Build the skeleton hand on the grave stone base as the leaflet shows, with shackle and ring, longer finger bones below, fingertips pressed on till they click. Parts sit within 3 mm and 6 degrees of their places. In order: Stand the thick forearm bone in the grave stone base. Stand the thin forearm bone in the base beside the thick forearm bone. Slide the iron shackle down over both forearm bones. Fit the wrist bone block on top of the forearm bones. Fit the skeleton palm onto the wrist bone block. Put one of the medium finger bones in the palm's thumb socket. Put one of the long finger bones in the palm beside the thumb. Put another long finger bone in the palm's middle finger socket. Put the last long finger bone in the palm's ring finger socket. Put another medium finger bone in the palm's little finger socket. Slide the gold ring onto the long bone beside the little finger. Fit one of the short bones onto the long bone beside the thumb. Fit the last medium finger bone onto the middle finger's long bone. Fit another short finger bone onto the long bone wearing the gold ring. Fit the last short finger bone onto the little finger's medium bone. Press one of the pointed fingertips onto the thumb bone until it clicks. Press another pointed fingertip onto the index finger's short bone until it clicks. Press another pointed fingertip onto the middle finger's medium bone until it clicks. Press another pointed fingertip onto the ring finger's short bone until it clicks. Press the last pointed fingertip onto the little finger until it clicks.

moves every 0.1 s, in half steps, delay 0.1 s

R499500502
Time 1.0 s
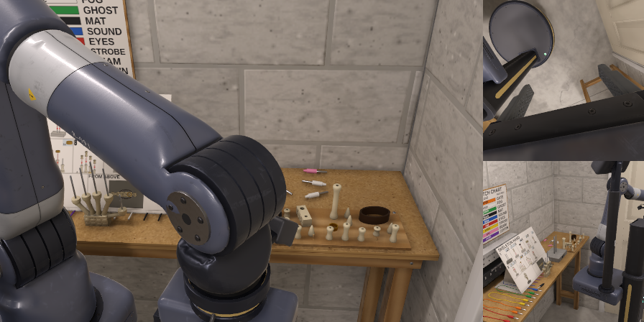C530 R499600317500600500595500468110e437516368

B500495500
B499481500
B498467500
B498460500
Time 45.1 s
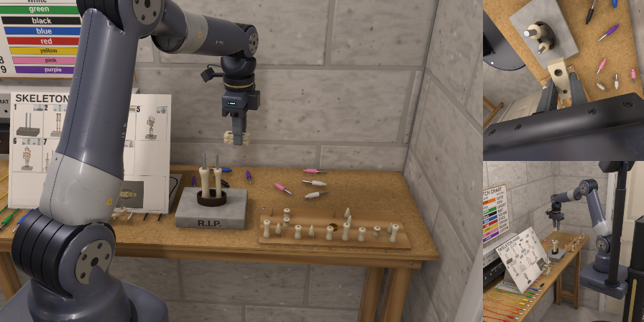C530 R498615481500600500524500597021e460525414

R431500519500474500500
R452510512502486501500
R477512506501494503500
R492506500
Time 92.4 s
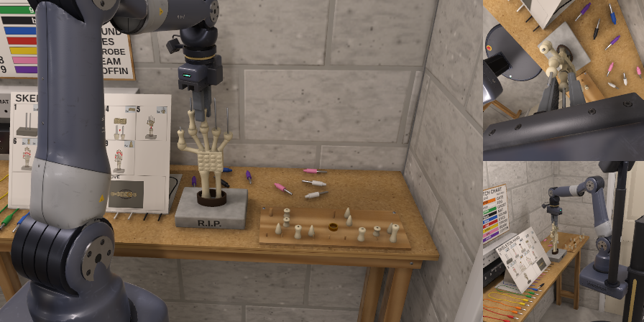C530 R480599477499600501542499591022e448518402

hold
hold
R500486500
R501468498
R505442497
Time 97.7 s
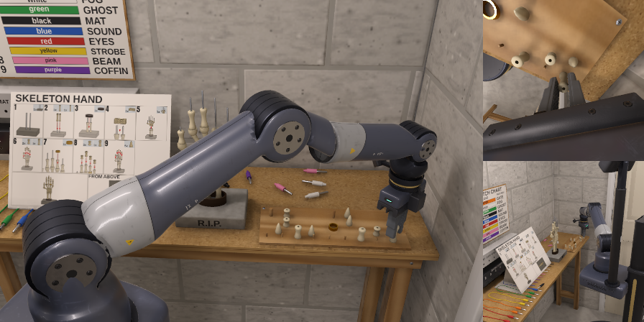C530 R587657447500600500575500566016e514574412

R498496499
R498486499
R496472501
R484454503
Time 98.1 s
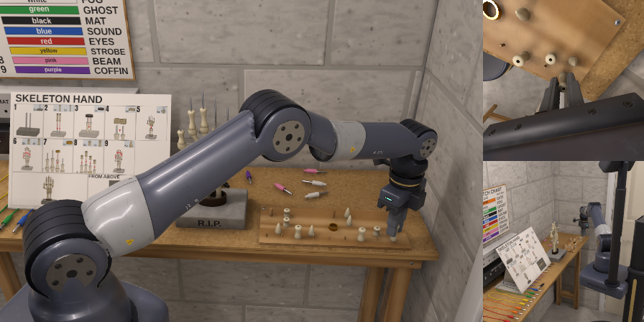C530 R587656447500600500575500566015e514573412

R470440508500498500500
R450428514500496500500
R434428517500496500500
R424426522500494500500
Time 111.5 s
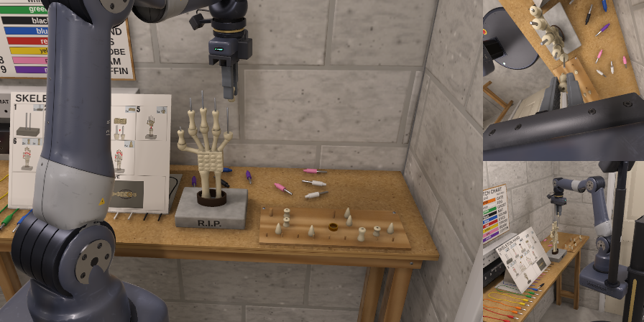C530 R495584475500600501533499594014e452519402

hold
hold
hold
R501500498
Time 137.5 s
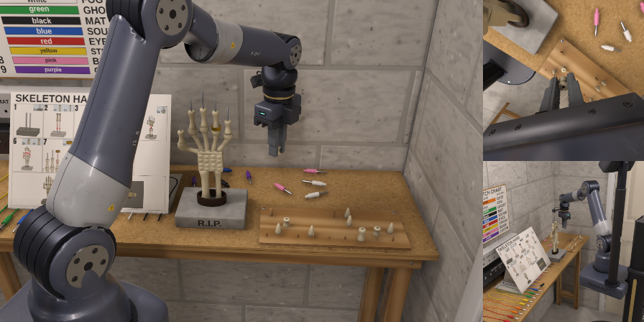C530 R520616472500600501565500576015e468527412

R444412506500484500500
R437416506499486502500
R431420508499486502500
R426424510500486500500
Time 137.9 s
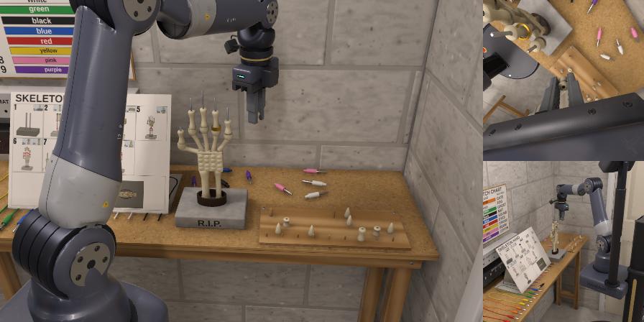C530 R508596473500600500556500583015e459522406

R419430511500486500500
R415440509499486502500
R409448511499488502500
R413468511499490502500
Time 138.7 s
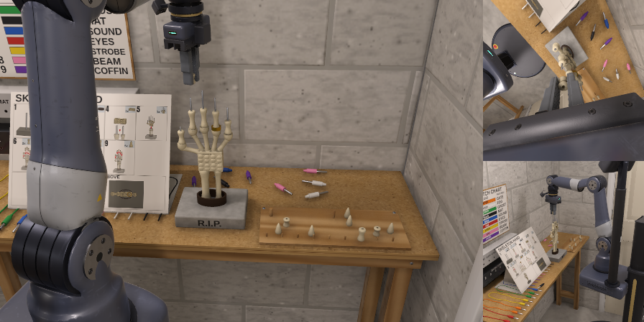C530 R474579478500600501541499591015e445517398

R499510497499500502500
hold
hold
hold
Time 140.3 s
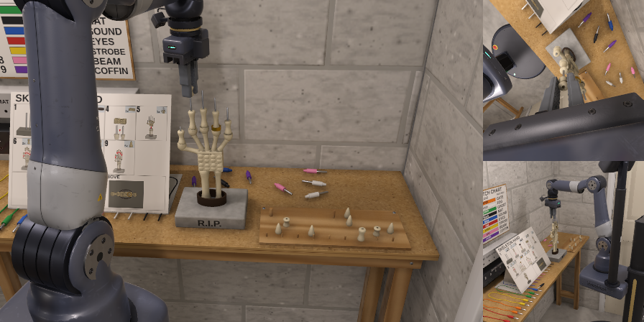C530 R474585478499600500541500591015e445517399

R501510498
R501508498
R501504498
hold
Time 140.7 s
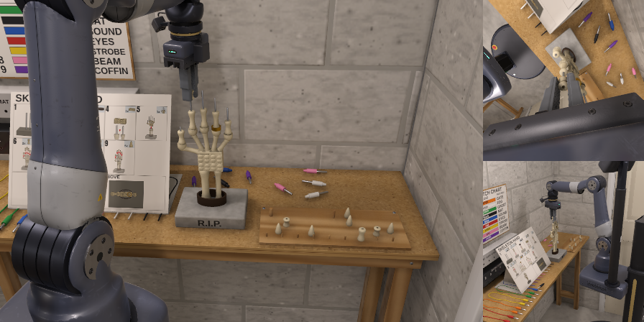C530 R474587478499600500541500591015e445517399

hold
R501510498
R501522498
R500528500
R500526500
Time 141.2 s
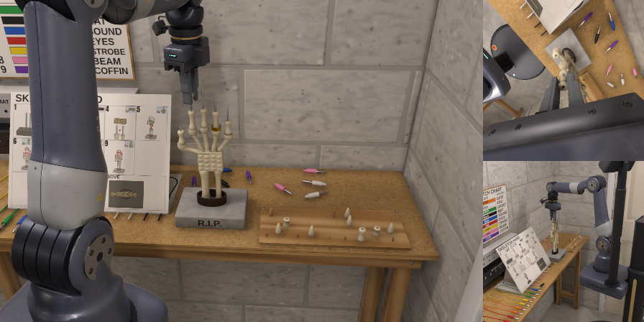C530 R474590478499600500541500591015e445517400

R501520498
R501512498
R501506498
hold
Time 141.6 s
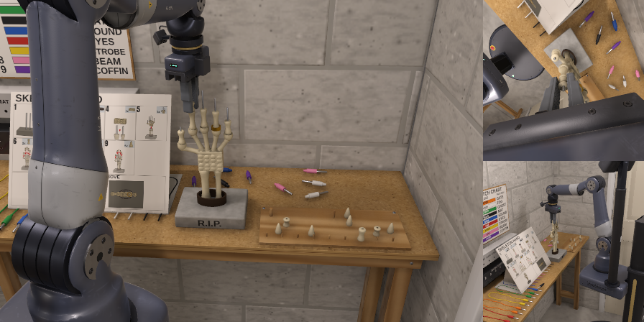C530 R474594478499600500541500591015e446517400

hold
R501504498500500500511
hold
hold
hold
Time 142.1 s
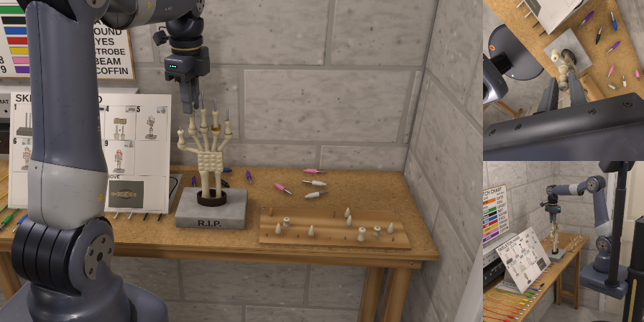C530 R474595478500600500541500591024e446517400

R500490500
R500478500
R503458497
R510438495
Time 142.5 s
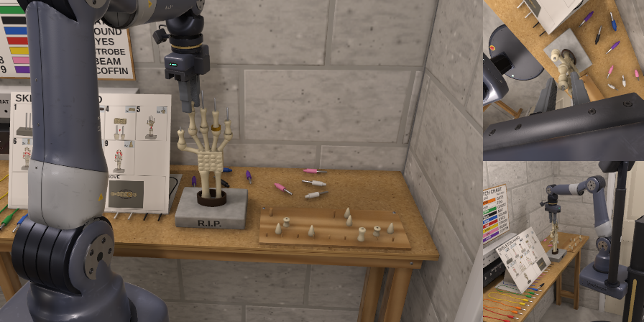C530 R474593478499600501541500591026e446517400

R528436490
R552454482
R575480475500502500500
R591508470
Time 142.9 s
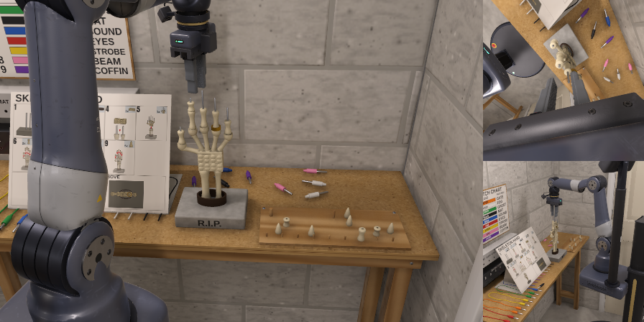C530 R478582477499600501541500591026e447517398

R598530468500502500500
R596542469
R591548470498502499500
R590554472499504497500
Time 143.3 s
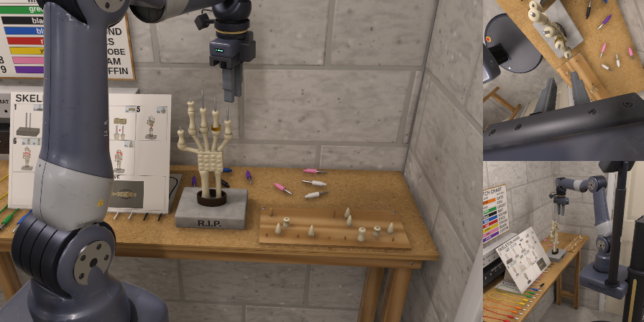C530 R500586470499600501542500591026e453518400

R589556471
R587560470
R582560473500502500500
R582564473
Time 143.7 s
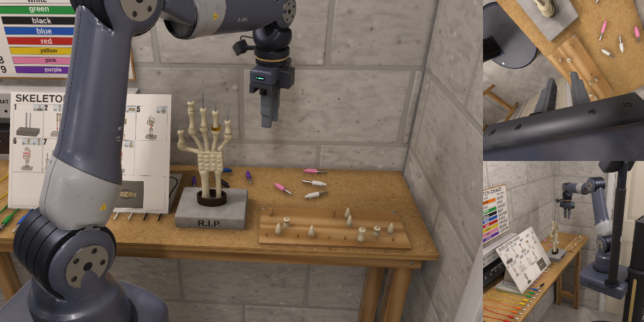C530 R519598463499600500544500590026e463522403

R582566473501504498500
R580568472
R577568474
R577570476501502498500
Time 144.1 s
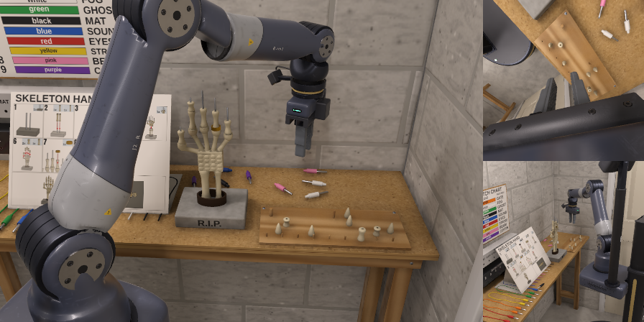C530 R537613458499600500546500589026e475528407

R575572475
R573574474500502500500
R570576476500502500500
R569578480501502498500
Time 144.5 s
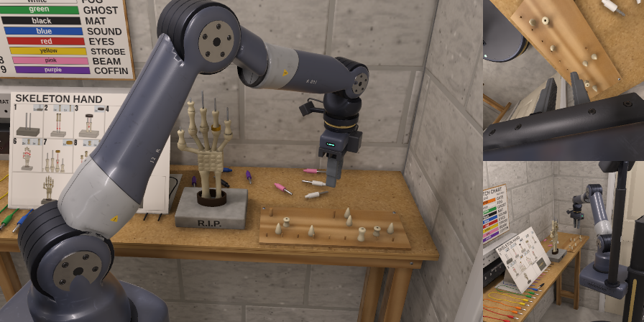C530 R553629453499600500547500588026e489538410

R563578480501502498500
R552574482
R535562488
R519544493
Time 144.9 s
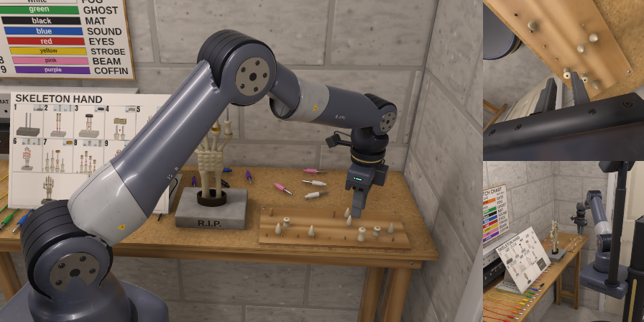C530 R567646448499600501548500588026e501550411

R508524496
hold
R498500499
hold
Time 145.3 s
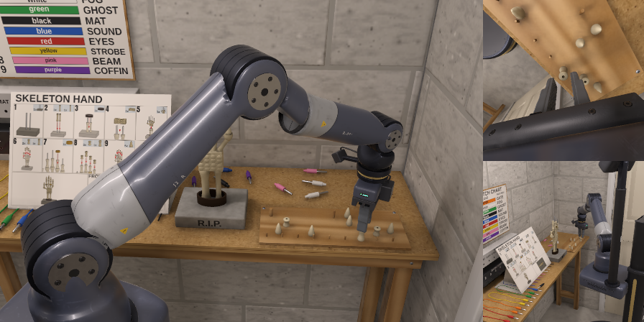C530 R570652447499600501548500588026e504555412

hold
hold
hold
R496496501
hold
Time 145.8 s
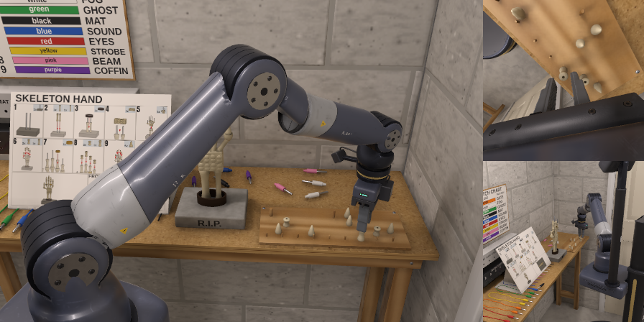C530 R570652448500600501548500588026e504555412

hold
R499498497500502500500
hold
R498500499
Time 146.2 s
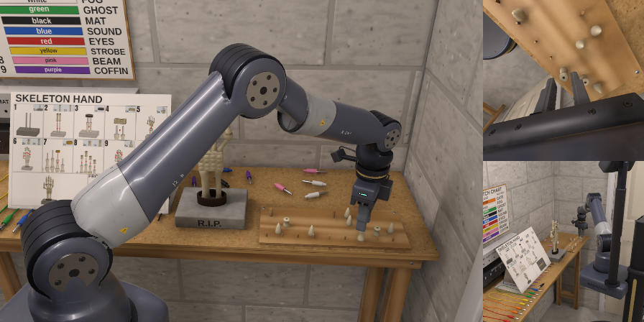C530 R569652448500600501549500587026e504554412

R498510499
R498520499
R498526499
R498528499
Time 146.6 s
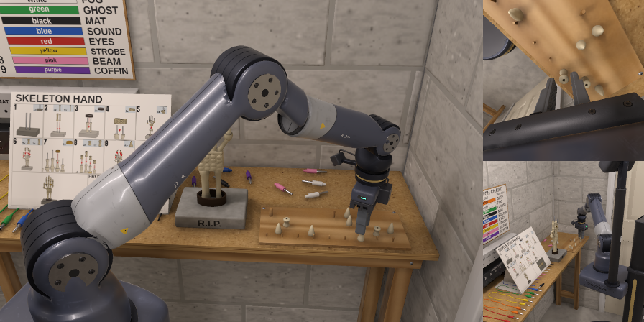C530 R569655448500600501549500587026e504555412

R498524499
R498516499
R499508497
hold
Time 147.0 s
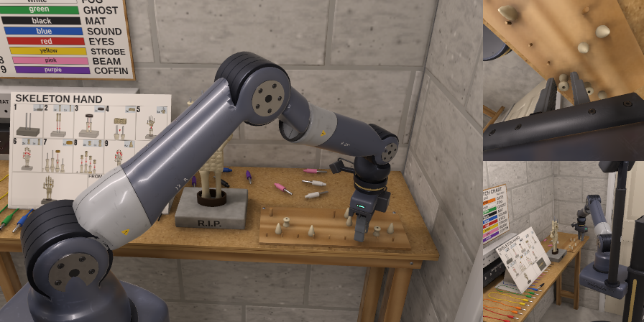C530 R569660448500600501549500587026e506558413

hold
hold
R498498499500500500474
hold
hold
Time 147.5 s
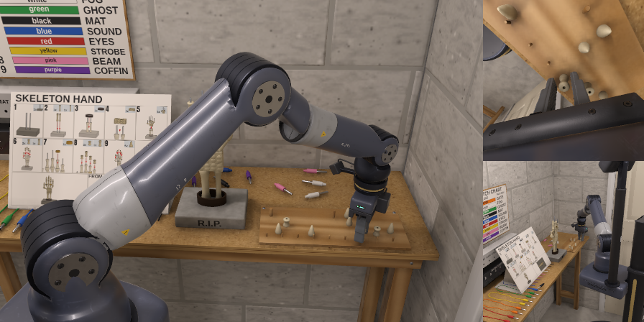C530 R569660448500600501549500587021e506558413

hold
hold
hold
R498492499
R500478500
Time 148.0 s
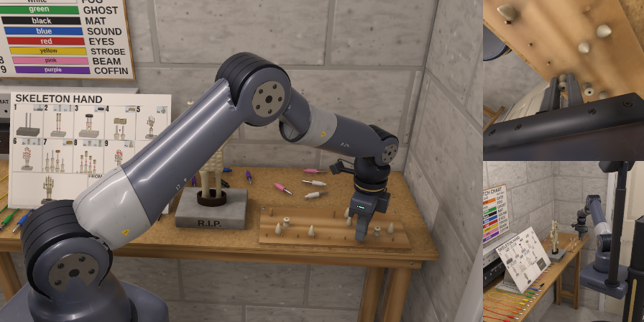C530 R569660448499600501549500587014e506558413

R494456500
R484434503
R468418509
R449412516
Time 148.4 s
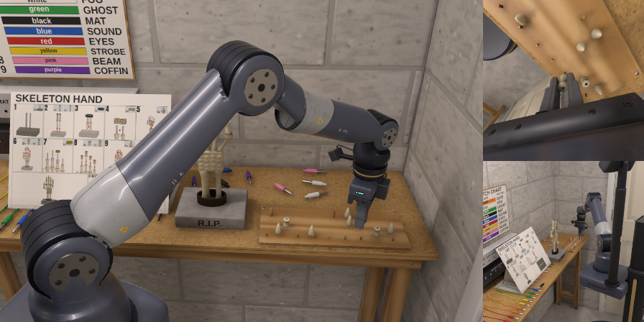C530 R567649448500600501549500587014e503553412

R438412518
R431416520
R428418522
R423422524
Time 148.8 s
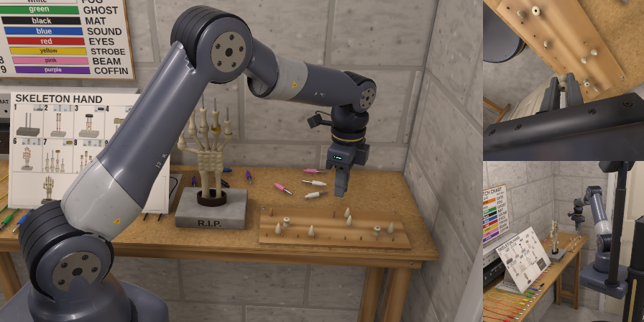C530 R554631453500600501549499587014e491540410

R423426524
R421426524
R421428524
R421430526
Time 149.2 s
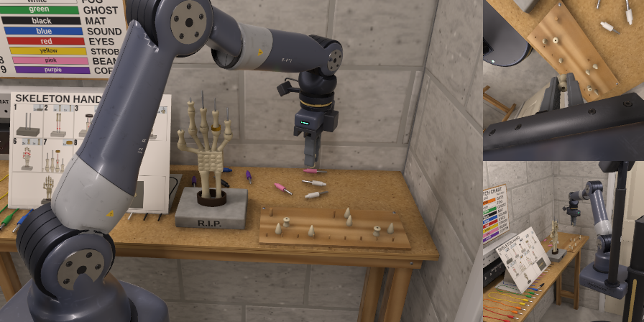C530 R537615458500600501549499587014e477530408

R418430527
R419432525
R419434525
R416434526
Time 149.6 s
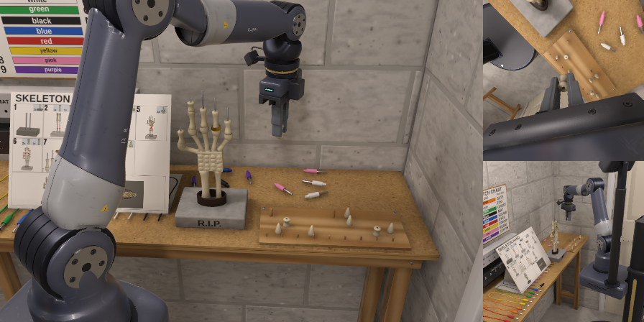C530 R520600464500600501549500587014e465523405

R416438526
R416438526
R414438528
R414440528
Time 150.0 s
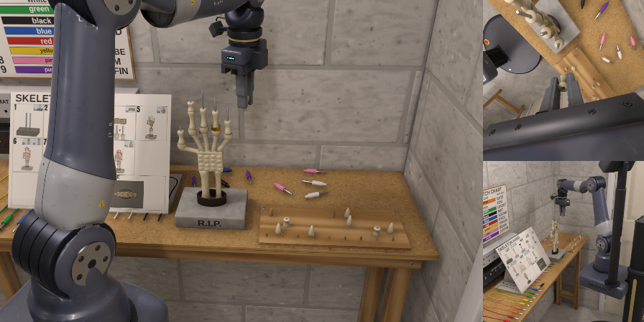C530 R501586470500600500549500587014e455519401

R416448526
R421454526
R435470520
R456486514
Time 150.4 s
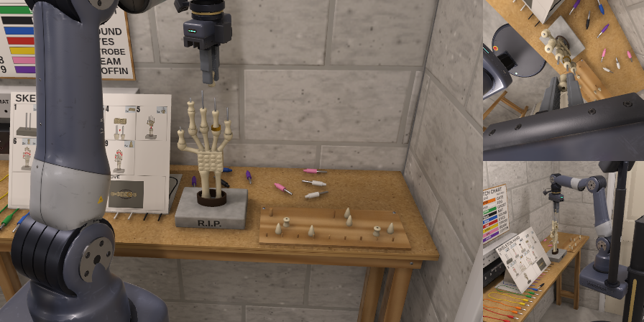C530 R484576476500600500549500587014e448518400

R475498507
hold
hold
hold
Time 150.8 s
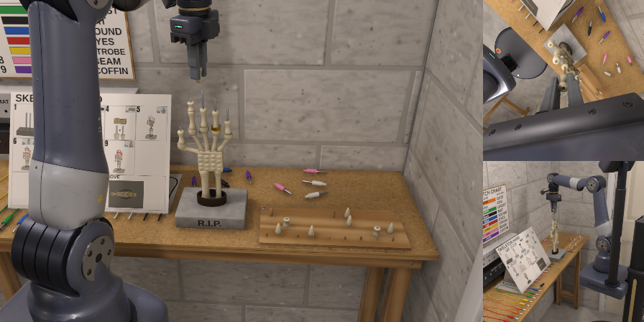C530 R479575478499600500549500587014e447517400

hold
hold
R503500499
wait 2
R501500498
hold
R501500496
R504508495
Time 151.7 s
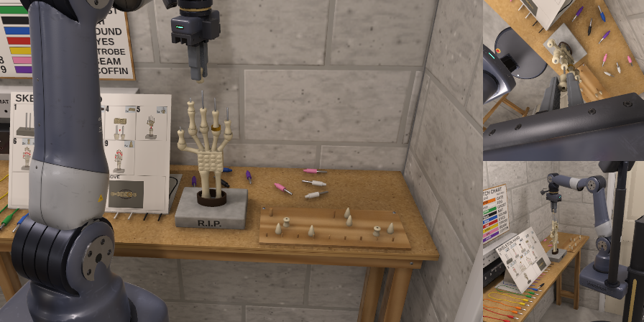C530 R479576478499600500549500587014e447517400

R506516495502502501500
R505516497
R503514497500500500500
R501512498
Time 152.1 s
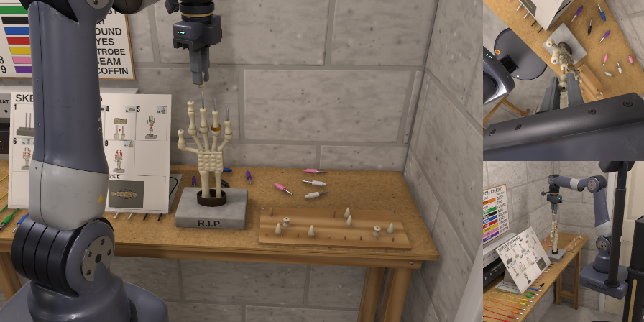C530 R480578477499600501549500587014e447517399

R500510500
R500508500
R501508498
hold
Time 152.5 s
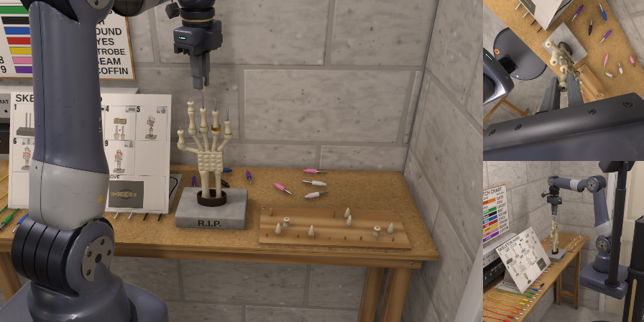C530 R480581477499600501549500587014e447517400

hold
hold
R501514498
R501528498
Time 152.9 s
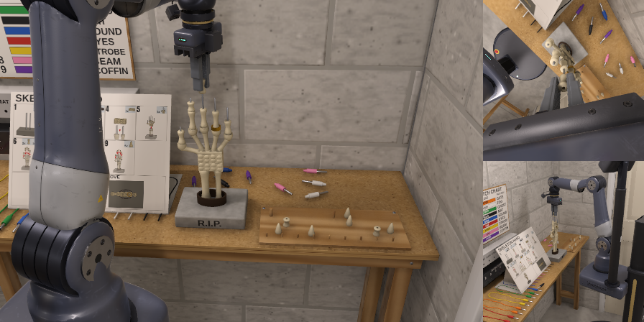C530 R480582477499600501549500587014e447517400

R500538500
R500538500
R501530498
R501518498
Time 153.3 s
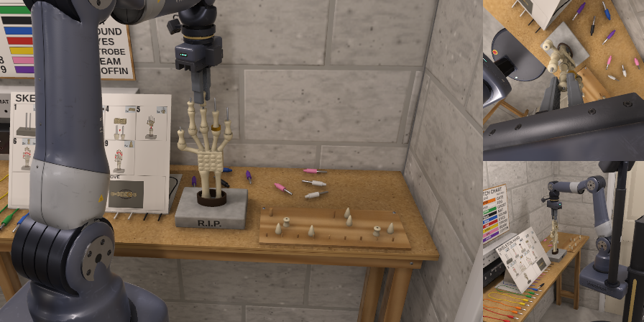C530 R480590477499600501549500587014e447518401

hold
hold
R501504498500500500512
hold
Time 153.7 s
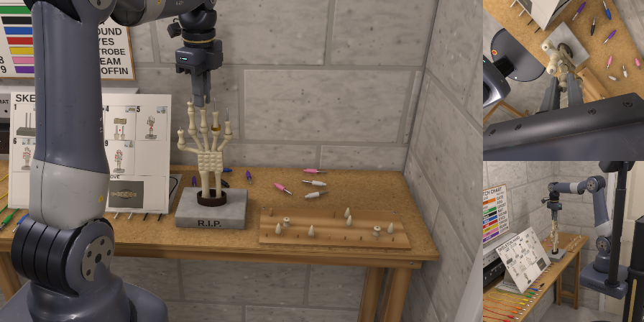C530 R480591477499600501549500587014e448518401

hold
hold
R500496500
R500486500
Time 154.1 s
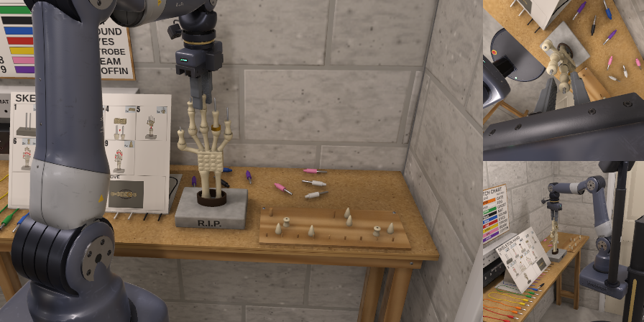C530 R480591477499600501549500587026e448518401

R501474498
R505454497
R513442493500498500500
R531456487500494500500
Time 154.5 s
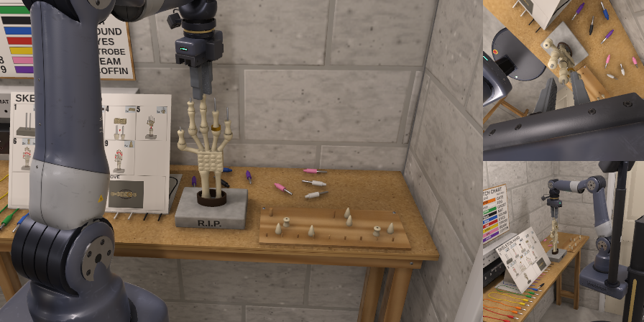C530 R481584477499600501549500587026e447518400

R550482482500490500500
R568516477500486500500
R577542474500482500500
R576560471500480500500
